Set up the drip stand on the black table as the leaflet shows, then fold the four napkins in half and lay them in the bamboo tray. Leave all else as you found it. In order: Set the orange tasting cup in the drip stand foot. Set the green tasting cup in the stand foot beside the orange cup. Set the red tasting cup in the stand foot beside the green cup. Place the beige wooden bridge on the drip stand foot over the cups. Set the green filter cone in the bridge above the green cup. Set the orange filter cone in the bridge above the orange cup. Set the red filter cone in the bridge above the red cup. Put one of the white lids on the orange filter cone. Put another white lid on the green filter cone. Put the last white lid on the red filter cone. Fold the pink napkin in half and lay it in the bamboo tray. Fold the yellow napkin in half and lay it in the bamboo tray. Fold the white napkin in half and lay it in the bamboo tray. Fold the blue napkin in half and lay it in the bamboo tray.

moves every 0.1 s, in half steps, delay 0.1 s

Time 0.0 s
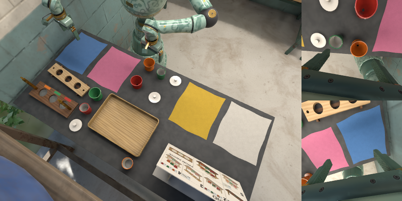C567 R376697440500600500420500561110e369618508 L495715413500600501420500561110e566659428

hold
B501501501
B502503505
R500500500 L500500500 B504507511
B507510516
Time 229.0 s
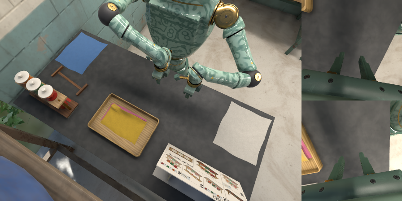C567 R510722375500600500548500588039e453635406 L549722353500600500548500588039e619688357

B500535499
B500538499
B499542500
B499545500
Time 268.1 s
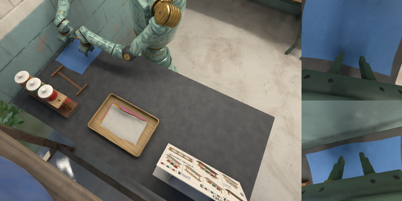C567 R344752469478597512548500588040e383660516 L383752446478597513548500588040e462709415

R500516500 L500516502
hold
hold
L500498500
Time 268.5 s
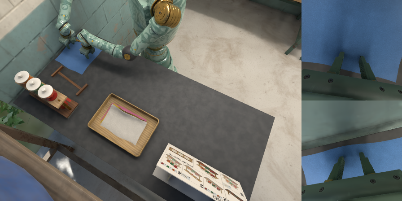C567 R344756469478597512548500588040e383661515 L382756447477597513548500588040e463709415

hold
R500500500 L500502500
R500504500 L500504500
R502506500 L502506500
R502506500 L502506500
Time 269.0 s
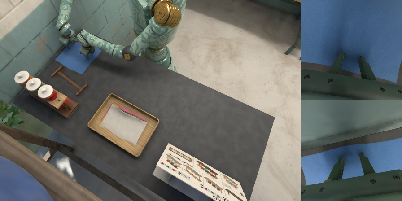C567 R344756469478597512548500588040e384662515 L382756447477596513548500588040e463710415

R502506502 L502508500
R500506502 L500508500
R500508502 L500508500
hold
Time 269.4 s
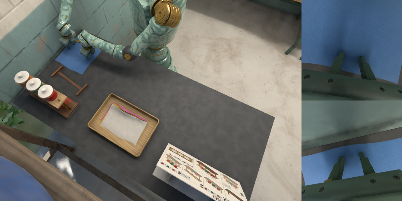C567 R344757469477597512548500588040e384663515 L382757447477596513548500588040e463709415

hold
hold
hold
R500506500 L500506500
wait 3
R500506502502500500500
hold
hold
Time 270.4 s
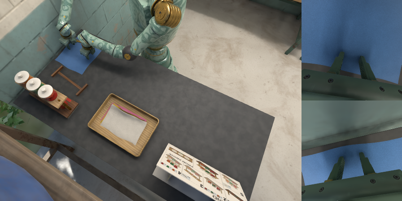C567 R344757469478597513548499588040e384663514 L382757447477596513548500588040e463710415

R500508502
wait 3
R500506502502500500496 L500506500500498498496
hold
L500506500500500500500
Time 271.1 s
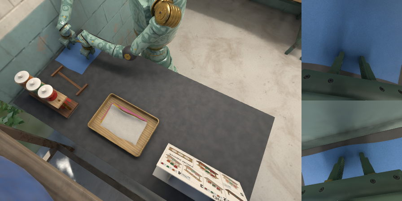C567 R344757468477596513548499588036e384663514 L382757447477597513548500588036e462709415

R502508502
R502508502500500498495 L502508500500500500494
hold
R502506504
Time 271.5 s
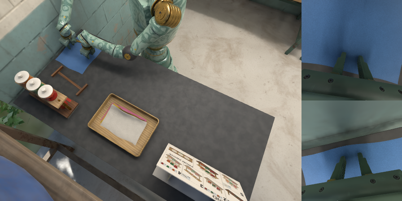C567 R344757468478597513548500588031e384663514 L382757447477596513548500588031e463710415

L502506500
R500508502502500500495 L502506500500500498495
L502508500
hold
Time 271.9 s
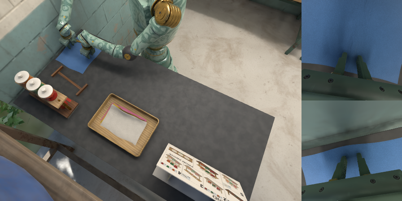C567 R344757468477596513548499588027e384663514 L382757447477596513548500588026e463710415

R502506504
R502506504500500500495 L500506500500500498495
hold
R502508502
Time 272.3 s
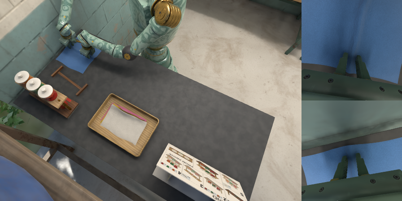C567 R344757469477596513548500588022e384663514 L382757447478597513548500588022e462709415

hold
R502508502502500498495 L502508500500500500495
hold
R500506502 L502506500
hold
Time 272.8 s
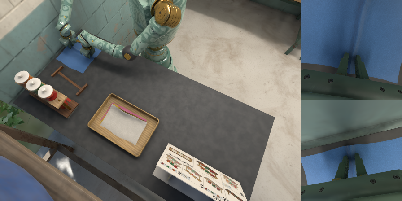C567 R344757468478597513548499588017e384663514 L382757447477597513548500588017e463709415

R502508502500500500495 L500508500500500500495
hold
hold
L502506500
R502506502502500498496 L502506500500500498496
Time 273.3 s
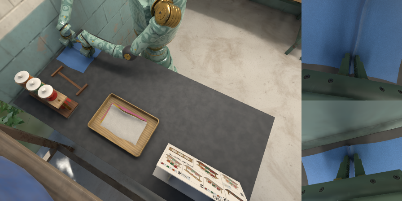C567 R344757468477596513548500588013e384663514 L382757447477596513548500588013e463710415

hold
R500508502 L500508500
hold
R502508502500498500497 L500508500500500500497
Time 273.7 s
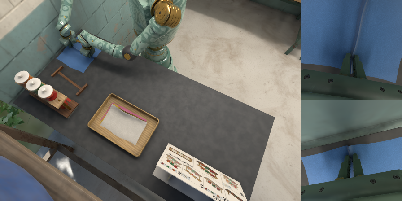C567 R344757468478597513548499588009e384663514 L382757447477597513548500588009e462709415

L500506500
R502508504500500500505 L502506500500498500504
hold
R502506504502500498495 L502508500500500498495
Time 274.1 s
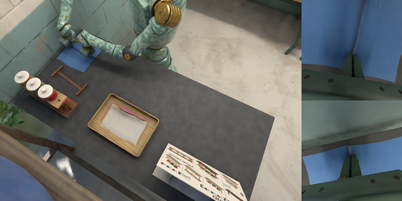C567 R344757468477596513548500588004e384663514 L382757447477596513548500588003e463710415

hold
R500508502
hold
hold
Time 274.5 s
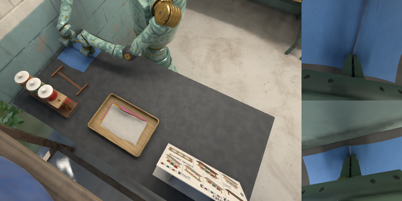C567 R344757469478597513548499588002e384663514 L382757447477597513548500588002e463709415

R500506502
L502506500
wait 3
R500498502 L502498500
R500486502 L502486500
R502470500 L500470500
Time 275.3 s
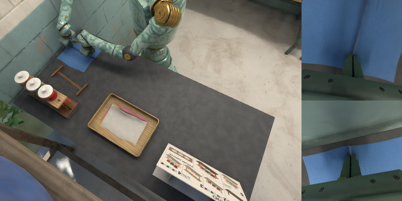C567 R344756469478597513548499588002e384662515 L382756447478597513548500588002e463710415

R502456500 L502456500
R502454500 L502454500
R502456500498500500500 L502456500
R502456500 L502456500
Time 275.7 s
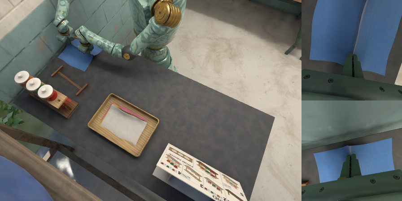C567 R344746469478597513548499588002e382655517 L382747447477597513548500588002e461708415

R502454500 L504454500
R504454500 L504454500
R504454498 L502454500
R502456498 L502456500
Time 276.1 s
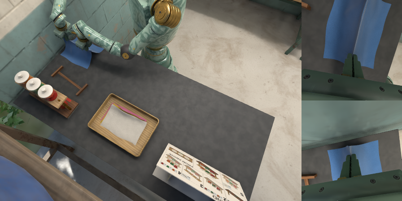C567 R344735468477597512548500588002e382647520 L383735446477597513548500588002e459706415

R502456500 L504456500
R504456500 L506456498
R506456498 L506456498
R506456498 L506456498e487482486
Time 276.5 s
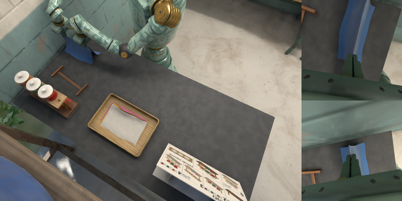C567 R345726468478597512548500588002e383641521 L384726446477597513548499588002e457704416

R508456496 L506456496e485476471
R508456496 L508454496e485470463
R508458498 L510456498e485468463
R510456498 L510456496e487470469
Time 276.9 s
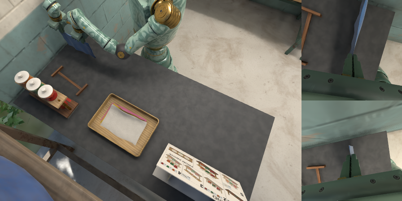C567 R346717467478597513548500588002e383635522 L385717445477597512547500588002e454698408

R510456496 L510458496e487468469
R508464496 L508464498e489468468
R506476498 L506474498e491474476
R504488500 Le496488488
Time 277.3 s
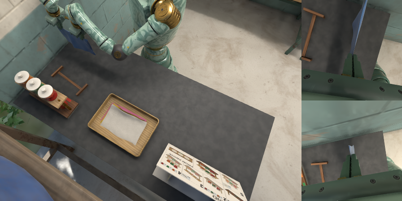C567 R348709466478597513548500588002e385630523 L387709444478597512547500588002e451691402

L502496500
R500500500
hold
hold
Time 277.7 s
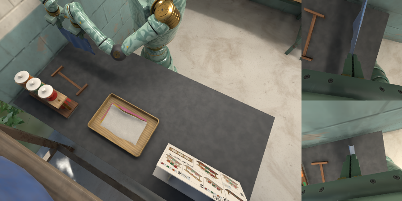C567 R348709466478597513548500588002e385630523 L387709444478597513548499588002e451691401

hold
hold
hold
hold
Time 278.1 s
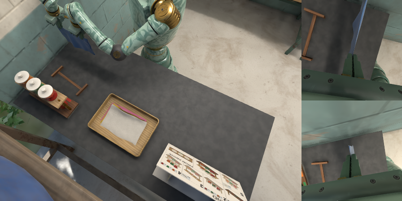C567 R348709466478597513548500588002e385630523 L387709444478597513548499588002e451691402

hold
hold
B499502506
B498507517
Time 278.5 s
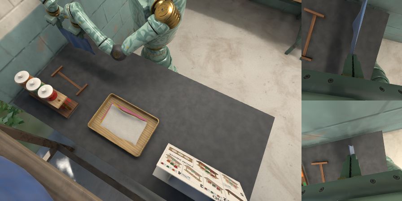C567 R348709465478597512547500588002e385630522 L387709444478597512547500588002e452691401

R502498498500500502500 B496512531
B494517543
B493522554
B492524561
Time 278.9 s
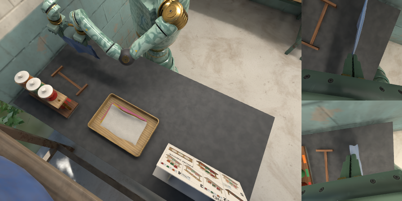C567 R358709441476597509536500593002e386630502 L399709424476597509535500593002e468691390

B490526567
R502498502 B489529572
B490529573
B490528572
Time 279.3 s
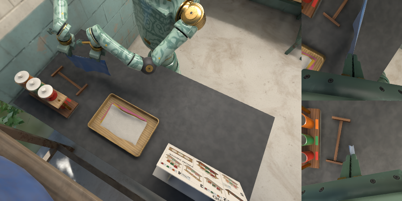C567 R385709397474596503512500599002e396630468 L429709391474597504512499599002e500691377

B490527568
B491525562
B493521553
B494517544
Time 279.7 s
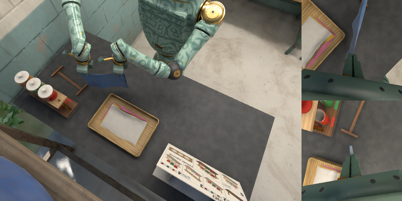C567 R408709373474596499495500600002e410630441 L453709374474597499495499600002e530691371

B496512532
B498507519
hold
hold
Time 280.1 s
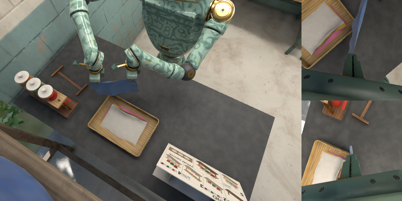C567 R419709364474596497489500599002e416630432 L463709369474597498488499599002e540691371

B500500500
hold
hold
hold
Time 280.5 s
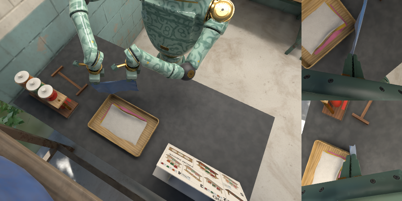C567 R419709364474597497489500599002e416630432 L463709369474597498488499599002e540691371

hold
hold
hold
hold
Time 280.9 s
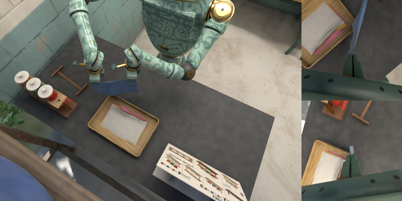C567 R418709364474597497489500599002e416630432 L463709369474597498488499599002e540691371

hold
hold
hold
hold
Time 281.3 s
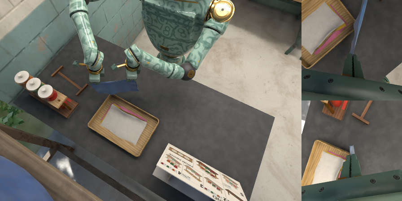C567 R418709364474597497489500599002e416630432 L463709369475597498488499599002e540691371

hold
hold
hold
hold
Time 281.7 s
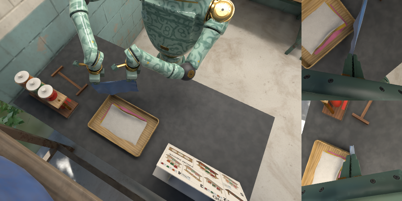C567 R418709364474597497489500599002e416630432 L463709369475597498488499599002e540691371

hold
R508496494496504500500 L508496488496504500500
R515494485490510500500 L517494471490510500500
R523494475484514501500 L524494453484514501500
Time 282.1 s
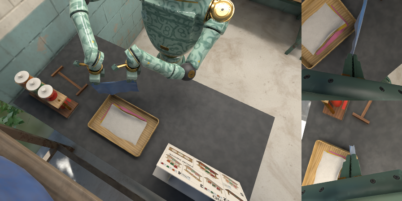C567 R420708363474596495493504600002e416630431 L464708366474596495492503600002e541691370

R525492467480518499500 L526494441480518499500e529492477
R525492463478520499500 L523492435476520499500e529490477
R521494465478520501500 L520494437476520499500
R517496465476518501500 L516496437476518501500
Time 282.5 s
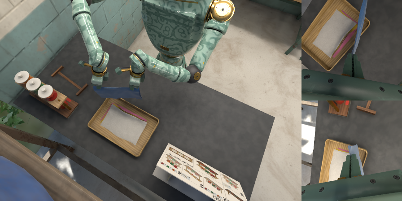C567 R425707355472595484507519598002e418631429 L469707352473595483507519598002e547690366

R515496465476518503500 L512496437476518503500
R511498464476518503500 L505498436476518505500
R504498462476516505500 L501498434476516505500
R500498460476516505500 L497498434474516505500
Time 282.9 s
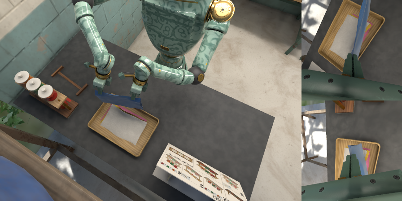C567 R427707347467590471519537591002e420633426 L470707337467590471519536591002e551692365

R500498460474516505500 L493498434472516507500
R498500460474516507500 L491498434474516507500
R496500458474514509500 L489498434474516507500
R492502456474514509500 L487500432474514509500
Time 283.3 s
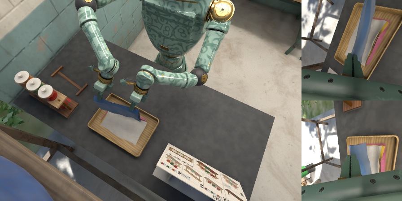C567 R427707337458581459528554579002e424636422 L468707322459581459528554579002e555691363

R490502454476514511500 L483502433474514511500
R488504452474514511500 L481504433472514511500
R484506453474514511500 L479506433472514511500
R480510451474512511500 L475510433474512513500
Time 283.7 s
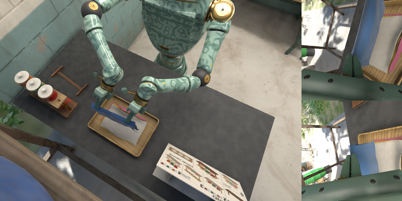C567 R424708326448569450531570564002e430642417 L464708307448569450531570564002e557690361

R478512449474510513500 L473512437476508513500
R480512457478506511500 L478510449480504511500
R483508471486504509500 L485506465484504509500
R489502486492502506500 L491502484
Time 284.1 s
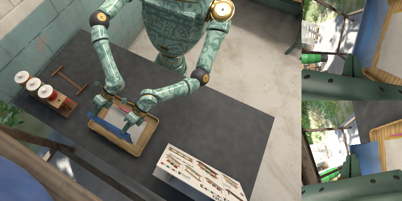C567 R420711316440557443528581551002e436651412 L459711295440557443528581551002e555688361

hold
R498498502
R498498502500502500500
hold
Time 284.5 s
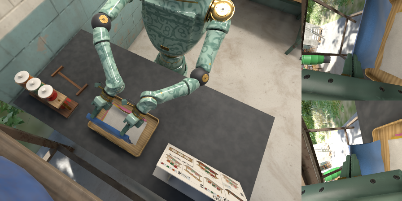C567 R420711316440555443527582550002e437651412 L458711295439556443528582550002e555688361

hold
hold
hold
hold
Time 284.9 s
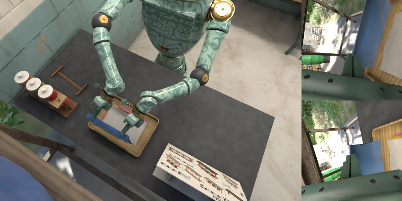C567 R420711316439555443528582550002e437651412 L458711295439556443528582551002e554688361

hold
hold
hold
hold
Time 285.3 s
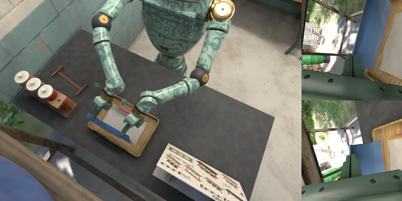C567 R420711316439555443528582550002e437651412 L458711295439556443528582551002e554688361

hold
hold
hold
hold
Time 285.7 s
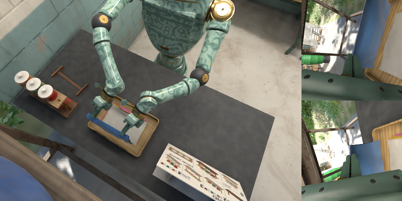C567 R420711316439555443528582550002e437651412 L458711295439556443528582551002e554688361

hold
hold
hold
hold
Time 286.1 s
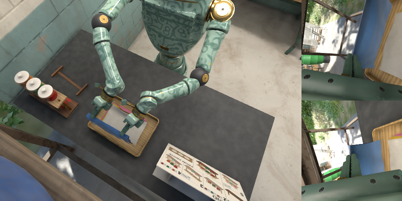C567 R420711316439555443528582550002e437651412 L458711295439556443528582551002e554688361

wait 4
R500506500 L502506500
R502514500 L504514500
R506524500 L506524498
R508530500 L508530500
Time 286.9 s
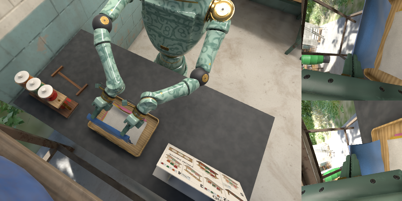C567 R420714316439555443528582550002e438654411 L459714295440556443528582551002e555689362

R506532502 L506532502
R506532506 L506530504
R506530510502500500500 L506530510
R508530512504500498500 L508530512502500498500
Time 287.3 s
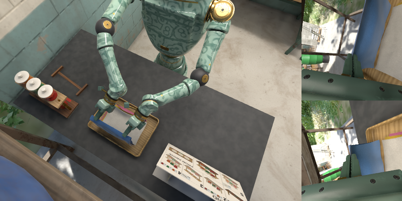C567 R422721316439556443528582551002e440658411 L460721295440556443528582551002e556693363

R511528516504500498500 L511528516504500498500
R511526520504500498500 L511526520504500498500
R511524524504500498500 L513524522504500498500
R513522524504500498500 L513522522504500498500
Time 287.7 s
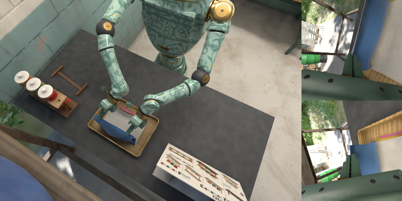C567 R424728320441558445529580553002e439660412 L463728299440559445529580553002e559696365

R515522521504500498500 L515522521504500498500
R513524522504500498500 L515524523504500498500
R511524524 L513522522
R511524524502502498500 L511522522502500498500
